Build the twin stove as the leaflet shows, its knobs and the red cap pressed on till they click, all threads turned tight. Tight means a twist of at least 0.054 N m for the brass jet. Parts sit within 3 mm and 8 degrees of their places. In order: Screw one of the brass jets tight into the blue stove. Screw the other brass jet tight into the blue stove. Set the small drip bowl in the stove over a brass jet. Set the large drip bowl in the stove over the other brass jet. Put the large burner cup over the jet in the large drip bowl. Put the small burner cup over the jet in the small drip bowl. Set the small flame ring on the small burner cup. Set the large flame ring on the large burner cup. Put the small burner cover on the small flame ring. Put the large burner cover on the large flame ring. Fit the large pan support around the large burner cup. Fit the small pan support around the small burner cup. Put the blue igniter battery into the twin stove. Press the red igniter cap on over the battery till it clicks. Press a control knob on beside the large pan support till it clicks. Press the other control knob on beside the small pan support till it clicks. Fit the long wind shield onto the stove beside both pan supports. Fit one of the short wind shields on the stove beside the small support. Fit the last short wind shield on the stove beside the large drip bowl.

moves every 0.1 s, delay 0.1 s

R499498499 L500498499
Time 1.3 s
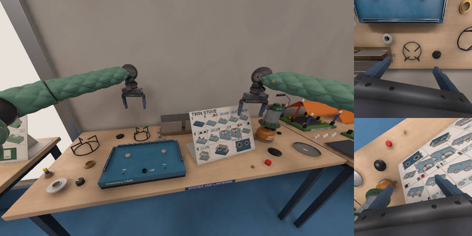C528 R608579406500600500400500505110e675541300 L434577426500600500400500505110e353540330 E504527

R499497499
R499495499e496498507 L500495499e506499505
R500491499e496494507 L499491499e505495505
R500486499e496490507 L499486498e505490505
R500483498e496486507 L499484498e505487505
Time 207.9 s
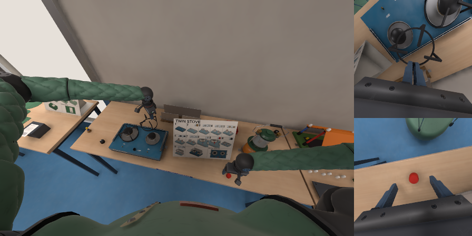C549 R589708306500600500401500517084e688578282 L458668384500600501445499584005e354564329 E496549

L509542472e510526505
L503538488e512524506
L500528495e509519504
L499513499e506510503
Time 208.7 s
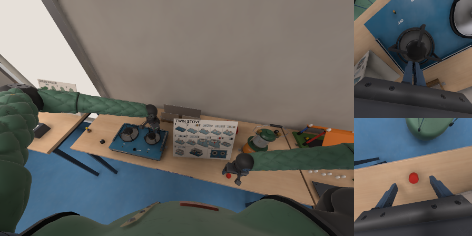C549 R589707306500600500401500517084e688578282 L461686373500600500445500584005e357573330 E496549

hold
hold
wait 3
L498499498
L497502498499501500500
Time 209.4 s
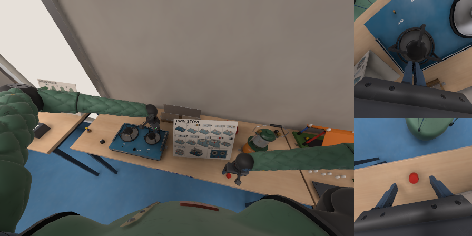C549 R589707306500600500401500517084e688578282 L461686373500600500445500584005e357573330 E496549

L497504499
L498504499
L499503499
L499504499
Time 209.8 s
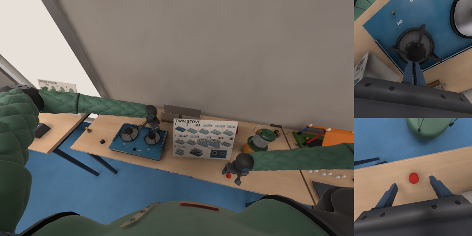C549 R589707306500600500401500517084e688578282 L461688373500600499446501584005e357574330 E496549

L499504499
L499504498
L499503499
L499503499
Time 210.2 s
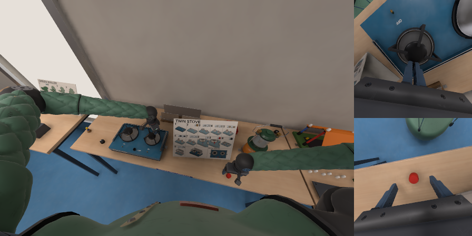C549 R589707306500600500401500517084e688578282 L461690373500600499446501584005e358576330 E496549

hold
L499498499
hold
hold
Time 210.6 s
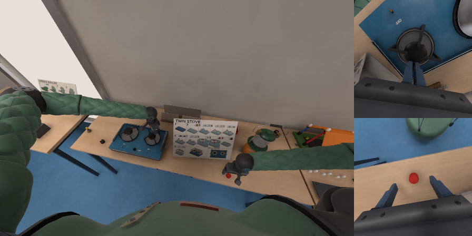C549 R589708306500600500401500517084e688578282 L461691373500600499446501584005e358576330 E496549

hold
hold
hold
L500499499500500500525
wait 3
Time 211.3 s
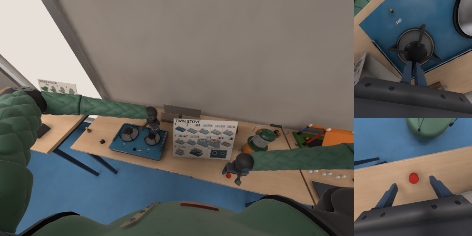C549 R589707306500600500401500517084e688578282 L461691374500600499446501584020e358576330 E496549

L499498498
L499494498
L497488499
L489477501
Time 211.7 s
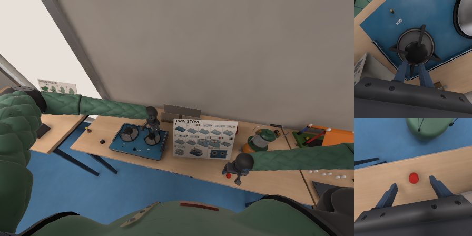C549 R589708306500600500401500517084e688578282 L461690373500600499446501584030e358576330 E496549

L478470502
L460472504500499500500e473481480
L444479507e468482473
L435487509e467486469
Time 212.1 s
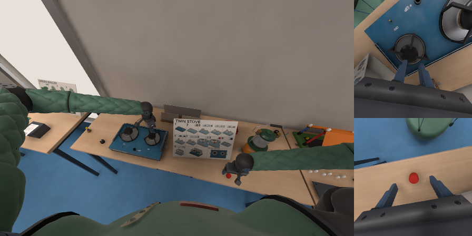C549 R589707306500600500401500517084e688578282 L449679375500600499445500584030e345567321 E496549

L435491509e469490468
L434495509500499500500e472494468
L435496509e475495469
L433497509e478495471
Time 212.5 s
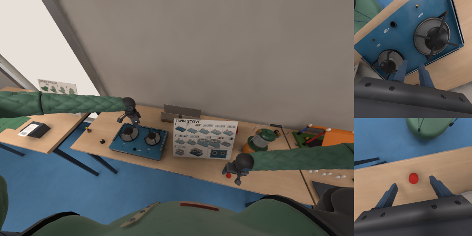C549 R590708306500600500401500517084e688578282 L423677379500600499445501583030e333564306 E496549

L434498508e480496472
L433500509e484498476
L434503509501499500500e487499479
L435507509e490501483
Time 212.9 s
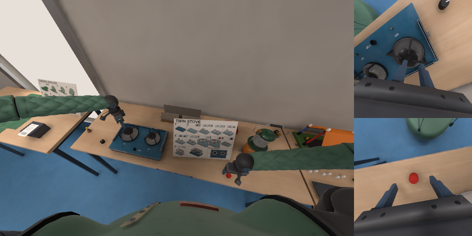C549 R590707307500600500401500517084e689578282 L395676383500600499444501583030e325562294 E496549

L433509509
L436510509
L436511509
L435511509500499501500e499506497
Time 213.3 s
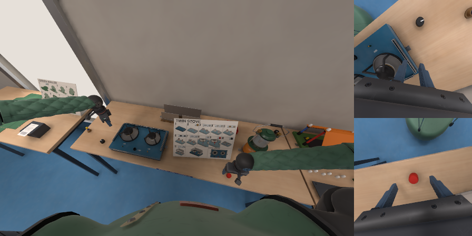C549 R590707307500600500401500517084e689578282 L368680387501600500444501583030e321563286 E496549

L437512508e501506501
L436513509e502508502
L436515509e504510505
L436514509501499501500e506511509
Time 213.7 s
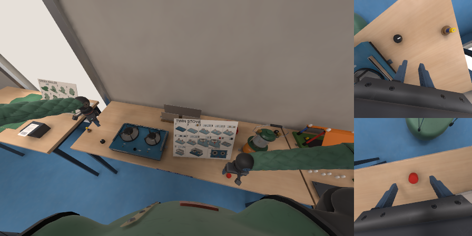C549 R590707307500600500401500517084e689578282 L342686391500600499443501582030e321565284 E496549

L439516508e508515512
L444518508e510519515
L451519507e512521518
L469517504e512517517
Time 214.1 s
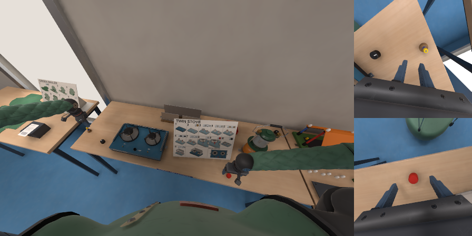C549 R590707307500600500401500517084e689578282 L317694394500600500443500582030e323572287 E496549

L485515501
L497508500
hold
hold
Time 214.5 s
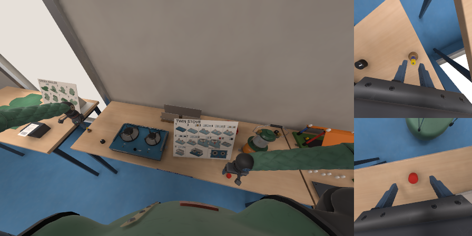C549 R590708306500600500401500517084e689578282 L310700395500600500443500582030e325575289 E496549

hold
L501498499
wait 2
L502498499
hold
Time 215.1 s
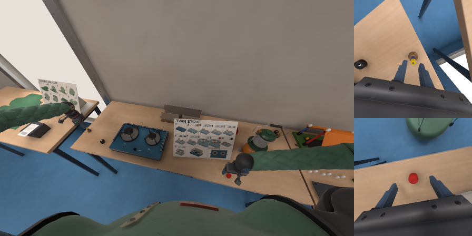C549 R590708307500600500401500517084e689578282 L310700395500600500443500582030e325575290 E496549

L502497499
hold
hold
hold
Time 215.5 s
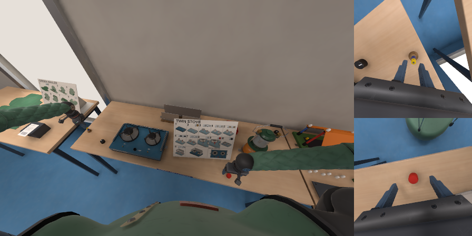C549 R590708306500600500401500517084e689578282 L311700395500600500443500582030e325575289 E496549

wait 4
L500505499
L500512500
L501513500
L501508500
L501503499
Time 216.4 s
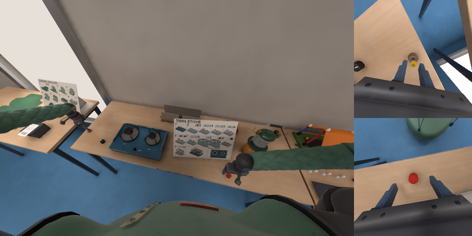C549 R590708307500600500401500517084e689578282 L311704395500600500443500582030e326577291 E496549

hold
hold
hold
hold
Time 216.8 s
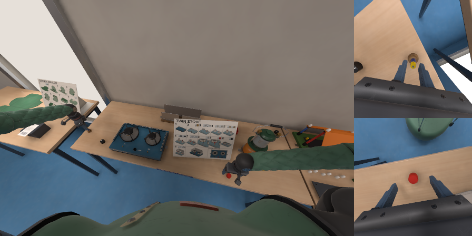C549 R590708306500600500401500517084e689578282 L311706395500600500443500582030e327578291 E496549

L500498500500500500470
hold
L501498499
hold
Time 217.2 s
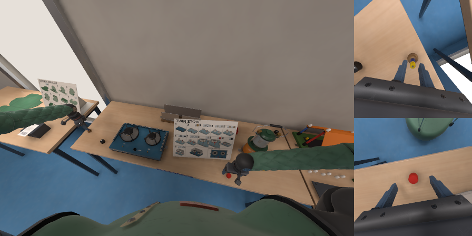C549 R590708306500600500401500517084e689578282 L311706395500600500443500582030e327578292 E496549

hold
hold
hold
hold
L501497499
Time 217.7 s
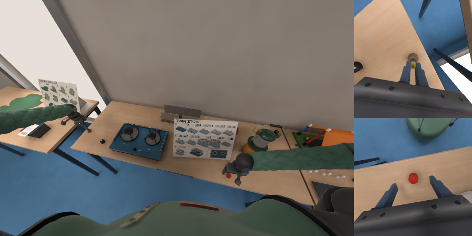C549 R590708306500600500401500517084e689578282 L311706395500600500443500582012e327578292 E496549

L501494499
L501486499
L501477499
L509470495
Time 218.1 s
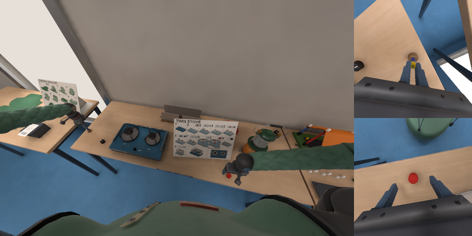C549 R590708306500600500401500517084e689578282 L311702395500600500442500582012e325576290 E496549

L525468488e491481489
L541470481e490479487
L551473478e491483487
L557477476e492488485
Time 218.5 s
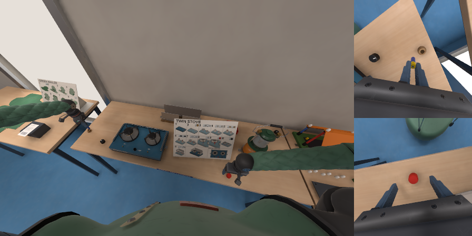C549 R590708307500600500401500517084e689578282 L325690390499600500443499582012e320567281 E496549

L558481475e494491488
L558482475e496492492
L559484474e498494496
L559485474e499496498
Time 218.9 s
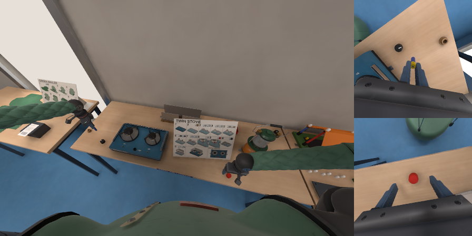C549 R590707307500600500401500517084e689578282 L348683380499600500443499582012e317563275 E496549

L559486474e500496501
L559488474500500499500e502497506
L559489474
L559493474
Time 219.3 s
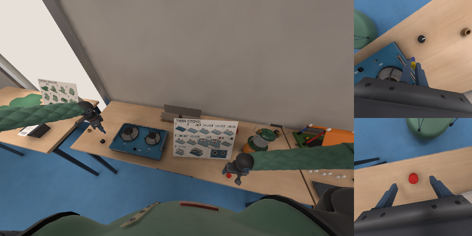C549 R590707307500600500401500517084e689578282 L370678371500600501442499582012e316561274 E496549

L559497474
L559502474e510504523
L558505474
L559507474
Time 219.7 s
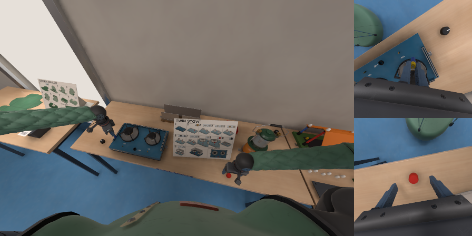C549 R590708307500600500401500517084e689578283 L397679360500600501442499582012e319563281 E496549

L558510474
L556513475e519515534
L549517478e520515534
L536518483
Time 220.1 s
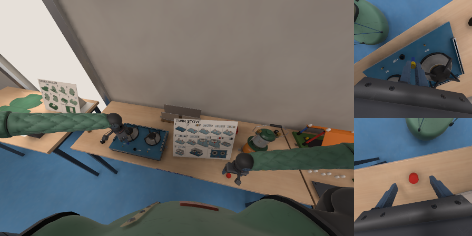C549 R590708307500600500401500517084e688578282 L417683351500600501442499582012e323567289 E496549

L520518490
L507513496
hold
L499500498
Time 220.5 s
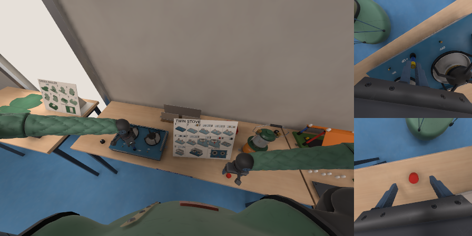C549 R590707307500600500401500517084e688578282 L425690348500600500442500582012e328572296 E496549

hold
hold
hold
hold
L498499499
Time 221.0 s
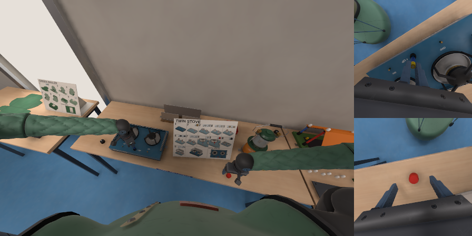C549 R590708307500600500401500517084e688578282 L425690348500600500442500582012e328572296 E496549

hold
L498499499
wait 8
L500500498
L499502498
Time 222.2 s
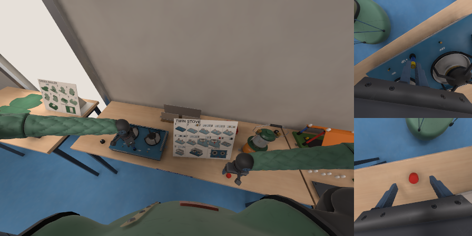C549 R590707307500600500401500517084e688578282 L424690348500600500442500582012e327572296 E496549

L499502498499500500500
L499502498
L500503498
L499504498
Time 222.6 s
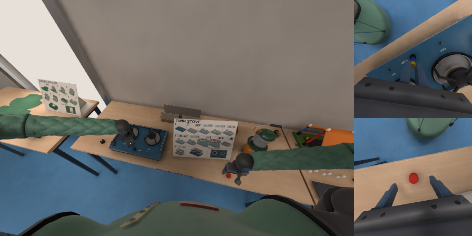C549 R590707307500600500401500517084e688578282 L424691347500600499443500582012e328573296 E496549

L499504499500500499500
L499504499
L499504499
L500504499
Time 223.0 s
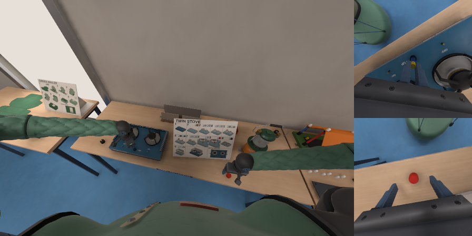C549 R590707307500600500401500517084e688578282 L424693347501600499443501582012e328574296 E496549

L500505499
L500505499
L499504499
L499504499
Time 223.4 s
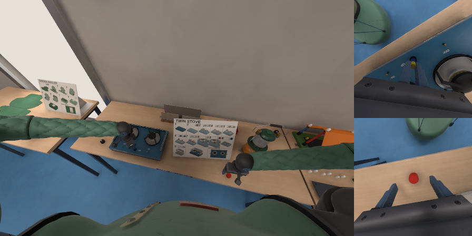C549 R590708307500600500401500517084e688578282 L424696347501600499442501582012e329575297 E496549

L499504499
L500505499
L500505499
L499504499
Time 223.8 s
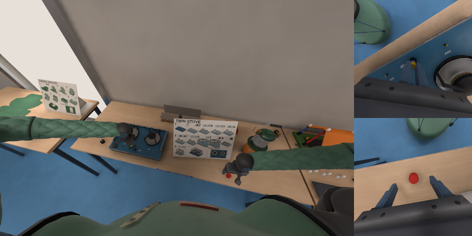C549 R590707307500600500401500517084e688578282 L424698347501600499443501582012e329576297 E496549

L499504499
L500504499e505501507
L500504499
L500504499
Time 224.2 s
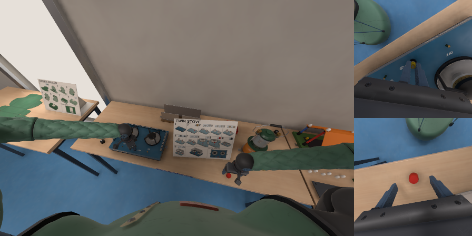C549 R590708307500600500401500517084e688578282 L424700347501600499442501582012e330577298 E496549

L499505499
L499504499
L499502499
L499499499
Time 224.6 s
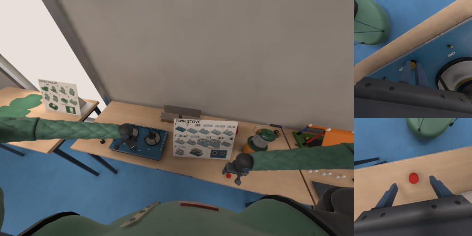C549 R590708307500600500401500517084e688578282 L424702347501600499443501582012e330578299 E496549

hold
hold
hold
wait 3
Re497498509
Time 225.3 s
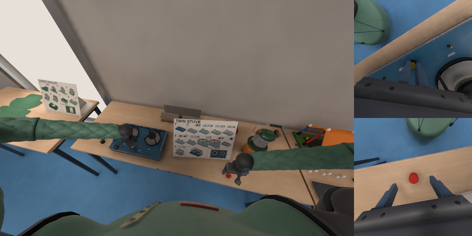C549 R590708307500600500401500517084e688578282 L424702347501600499443501582012e330578298 E496549

Re496494514
Re495492517
Re495492517
Re494494517
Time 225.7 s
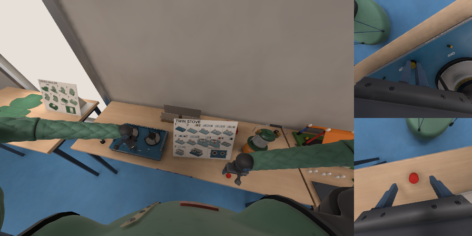C549 R590708307500600500401500517084e687576286 L424703347501600499443501582012e330578299 E496549

Re494492518
Re492492520
Re493490520
Re493490520
